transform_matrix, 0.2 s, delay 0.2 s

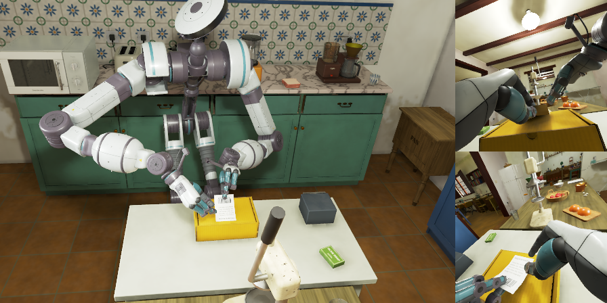R 698 -72 130, 3 72 -69, 100 -7 -4, 6, tips 22 39 153, 24 77 155, 9 54 92. L 635 1 122, 79 -37 -49, -57 -15 -81, 0, tips 22 -49 152, 25 -64 155, 9 -56 78. Base. Camera 1706 -340 1034, -81 26 -53, 28 96 4
right matrix: 0.075 0.997 0.026 0.698 0.689 -0.071 0.721 -0.072 0.721 -0.036 -0.692 0.130; gripper: 0.006; thumb: 0.022 0.039 0.153; index: 0.024 0.077 0.155; middle: 0.009 0.054 0.092
left matrix: -0.225 -0.570 0.790 0.635 -0.916 -0.152 -0.371 0.001 0.332 -0.807 -0.488 0.122; gripper: 0.000; thumb: 0.022 -0.049 0.152; index: 0.025 -0.064 0.155; middle: 0.009 -0.056 0.078
base: 0.000 0.000 0.000

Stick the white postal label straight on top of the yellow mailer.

right matrix: 0.057 0.998 0.037 0.701 0.693 -0.066 0.718 -0.017 0.718 -0.015 -0.695 0.114; thumb: 0.021 0.040 0.153; index: 0.023 0.077 0.155; middle: 0.009 0.054 0.093
left matrix: -0.137 -0.727 0.673 0.641 -0.930 -0.141 -0.341 -0.001 0.342 -0.672 -0.656 0.114; thumb: 0.023 -0.059 0.149; index: 0.027 -0.052 0.151; middle: 0.009 -0.055 0.079
